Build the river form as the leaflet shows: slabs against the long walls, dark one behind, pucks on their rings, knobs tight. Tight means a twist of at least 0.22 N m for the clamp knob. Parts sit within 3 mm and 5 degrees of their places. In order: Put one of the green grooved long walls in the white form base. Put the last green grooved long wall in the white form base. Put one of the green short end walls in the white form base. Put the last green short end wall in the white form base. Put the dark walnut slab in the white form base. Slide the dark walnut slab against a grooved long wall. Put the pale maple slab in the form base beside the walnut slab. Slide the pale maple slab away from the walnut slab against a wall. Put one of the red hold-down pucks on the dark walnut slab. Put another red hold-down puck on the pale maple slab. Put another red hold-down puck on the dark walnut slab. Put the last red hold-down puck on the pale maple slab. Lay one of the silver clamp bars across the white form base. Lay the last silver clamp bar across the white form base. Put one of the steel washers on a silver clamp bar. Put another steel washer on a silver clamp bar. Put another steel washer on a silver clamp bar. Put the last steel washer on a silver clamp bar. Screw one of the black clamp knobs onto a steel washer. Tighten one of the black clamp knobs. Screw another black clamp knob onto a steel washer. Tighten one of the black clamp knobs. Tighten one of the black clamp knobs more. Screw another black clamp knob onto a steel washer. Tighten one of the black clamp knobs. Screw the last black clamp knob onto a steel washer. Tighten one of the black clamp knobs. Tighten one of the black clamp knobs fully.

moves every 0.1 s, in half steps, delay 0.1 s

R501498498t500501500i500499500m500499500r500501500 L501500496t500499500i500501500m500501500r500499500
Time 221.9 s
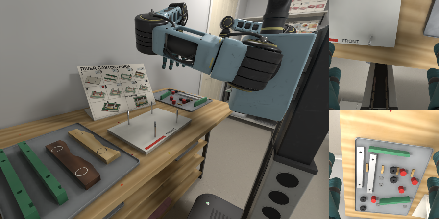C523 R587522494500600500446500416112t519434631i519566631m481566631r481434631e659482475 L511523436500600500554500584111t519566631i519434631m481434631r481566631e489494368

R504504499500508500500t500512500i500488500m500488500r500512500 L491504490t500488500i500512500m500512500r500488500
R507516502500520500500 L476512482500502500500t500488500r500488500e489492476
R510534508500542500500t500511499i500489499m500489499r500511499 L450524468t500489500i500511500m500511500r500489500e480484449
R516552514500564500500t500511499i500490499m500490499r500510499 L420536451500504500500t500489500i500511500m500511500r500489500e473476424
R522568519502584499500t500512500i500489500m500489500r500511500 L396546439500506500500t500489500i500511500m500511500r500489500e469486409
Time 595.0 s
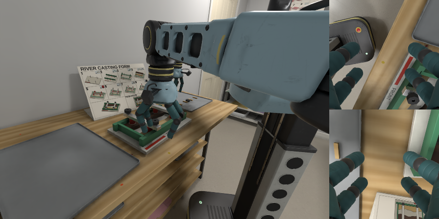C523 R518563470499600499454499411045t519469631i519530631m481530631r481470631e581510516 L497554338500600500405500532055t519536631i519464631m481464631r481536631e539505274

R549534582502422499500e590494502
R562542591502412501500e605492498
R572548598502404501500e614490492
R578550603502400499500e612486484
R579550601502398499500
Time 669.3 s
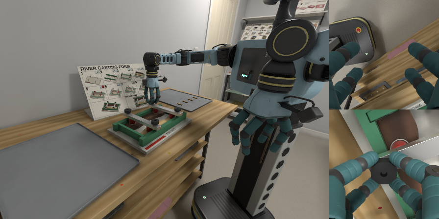C523 R483572444500600500551500414009t519487630i519512631m481512630r481487630e529518505 L555554323500600500402500483055t519536631i519464631m481464631r481536631e622506287

R502498501500582500500i500490496m500491497r500508497
R502496501500614500500i500492497
R502498501500630500500
R502498501500634500500r500506498
R502498501500636500500t500505499e497496497
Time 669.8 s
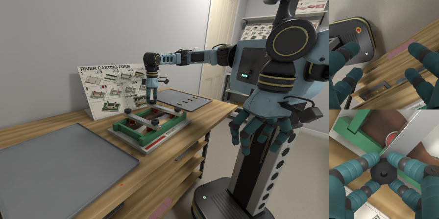C523 R483572444500600500485500401007t519487630i519511630m481513631r481489630e529518505 L555554323500600500402500483055t519536631i519464631m481464631r481536631e622506287

R502498501500636500500m500490496
R502498501500638500500t499506498m500489496
R502496501500638500500t499506498i500494497r500506497
R502496501500638500500t499504499i500496499m500493498r500504499
R502496501500638500500t500503499i500498499m500495498r500501499
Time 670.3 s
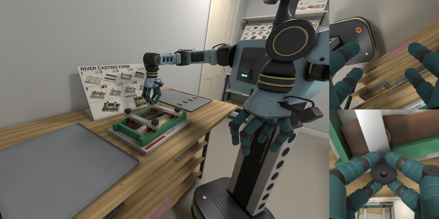C523 R483572444500600500412500452004t519489630i519508629m481511630r481491629e529518505 L555554323500600500402500483055t519536631i519464631m481464631r481536631e622506287

R502496501498632501500t500502500i500499500m500497499r500500501
R502496501498598501500t500501499i500501500m500498499r500499500
Rt499501500i500502501r500498501
Rm500498500
Rt500501500i500503501m500499500
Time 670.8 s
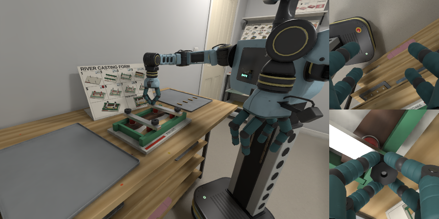C523 R483572444500600500400500509004t519488631i519508630m481512631r481492629e530519506 L555554323500600500402500483055t519536631i519464631m481464631r481536631e622506287

Rr500497501
Ri500503501
R502498499500512500500t499500500i500504501r500496501
R502498499500526500500
R502498499500530500500
R502496501500524500500
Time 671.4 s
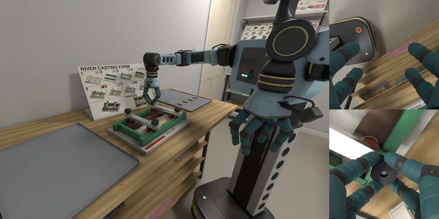C523 R483572444500600500401500516004t518487631i519508630m481513631r481492629e530519505 L555554323500600500402500483055t519536631i519464631m481464631r481536631e622506287

Rt500501500
hold
hold
Ri500502501
hold
Ri500504501
Rm500499500
R502494501i500502501m500498500
Ri500504501m500499499
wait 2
R502494501500518500500
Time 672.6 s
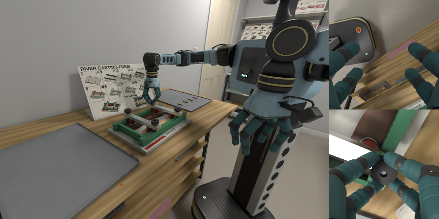C523 R483572444500600500402500522004t518487631i519507630m481513631r481492629e530519506 L555554323500600500402500483055t519536631i519464631m481464631r481536631e622506287

R502494501500528500500
R502494501500528500500t500502499i500502501m500497500
Rt500501499i500504501m500499500
hold
Rt500502500i500502501m500498500
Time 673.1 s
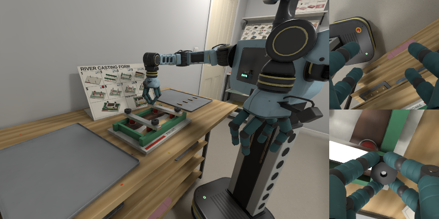C523 R483572444500600500405500532004t519487631i519507630m481513631r481492629e530519506 L555554323500600500402500483055t519536631i519464631m481464631r481536631e622506287

hold
hold
R504496501501516502500
R504496501501526502500
R504496501500526500500e498494499
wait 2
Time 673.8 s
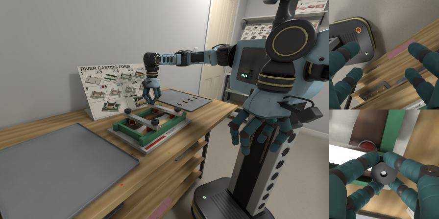C523 R483572444500600499408500540003t519487632i519507630m481512631r481492629e530519506 L555554323500600500402500483055t519536631i519464631m481464631r481536631e622506287

hold
hold
R502494501502514499500
R502494501502520499500
R502494501500520500500
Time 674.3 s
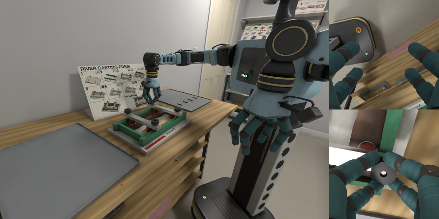C523 R483572444500600500410500544003t519487632i519507630m481512631r481492630e530519506 L555554323500600500402500483055t519536631i519464631m481464631r481536631e622506287

hold
hold
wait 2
R504494501500516500500
R504494501500522500500
R504494501500522500500
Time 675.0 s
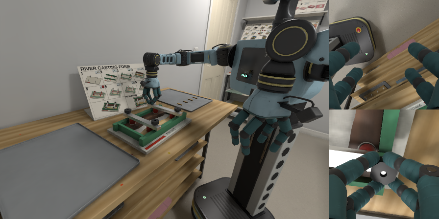C523 R483572444500600500413500548003t519487632i519506630m481512631r481493629e530519506 L555554323500600500402500483055t519536631i519464631m481464631r481536631e622506287

hold
hold
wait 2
Rt500501499i500505501m500499499r500494501
Rt500497500i500510502m500504500r500490502
Rt500492500i500515502m500509500r500486502
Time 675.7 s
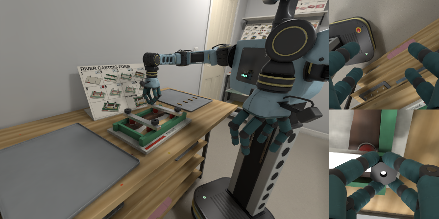C523 R483572444501600500414500551004t519486631i519506629m481513631r481493629e530519505 L555554323500600500402500483055t519536631i519464631m481464631r481536631e622506287

Rt500491500i500516502m500510500r500484502
Ri500519502m500507500r500481502
Ri500522503r500478503
Ri500526504r500475504
Ri500529504r500473504
Ri500532504r500470504
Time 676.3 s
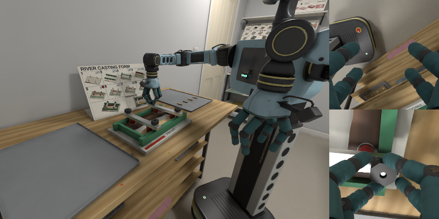C523 R484573444501600500414501551013t519477631i519507627m481522631r481492627e530519506 L555554323500600500402500483055t519536631i519464631m481464631r481536631e622506287

Ri500536504r500467504
Ri500539504r500464504
R503498497i500508501r500486501
Ri500489500r500508500
Ri500484500r500515500
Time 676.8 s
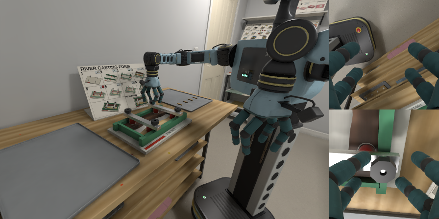C523 R483572444500600500417500555041t519477631i519534631m481523631r481464631e530519506 L555554323500600500402500483055t519536631i519464631m481464631r481536631e622506287

R502492501i500488500r500513500
R502478501
R502464501
R504458499501498502500
R504462499501494502500
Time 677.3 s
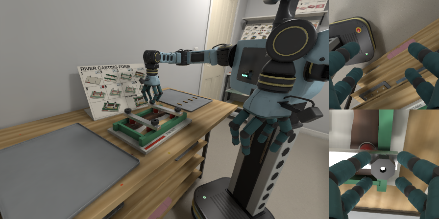C523 R483569444500600499417500556029t519477631i519523631m481523631r481477631e530518506 L555554323500600500402500483055t519536631i519464631m481464631r481536631e622506287

R506474498502488499500
R506484498502482499500
R507490496500476500500
R512494492500460500500
R518494489500436500500
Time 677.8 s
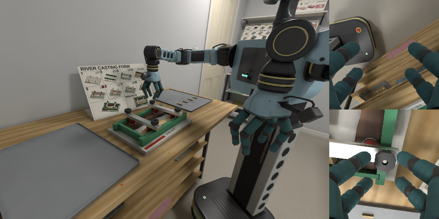C523 R484564444500600500412500547029t519477631i519522631m481523631r481477631e529517505 L555554323500600500402500483055t519536631i519464631m481464631r481536631e622506287

R524496483500410500500
R530496479500388500500
R535498476500376500500e497498497
R537498475500368500500e497496497
R536498474500366500500e494496493
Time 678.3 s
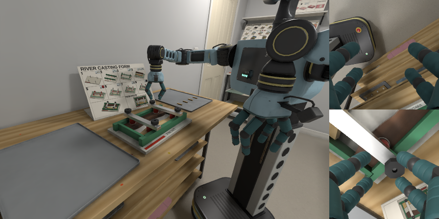C523 R490564439499600500404499474029t519477631i519522631m481523631r481477631e529517505 L555554323500600500402500483055t519536631i519464631m481464631r481536631e622506287

R537500475500364500500e493500489
R536500474500364500500e494500491
R535498476500364500500
R536498474500364500500
R537500475500364500500
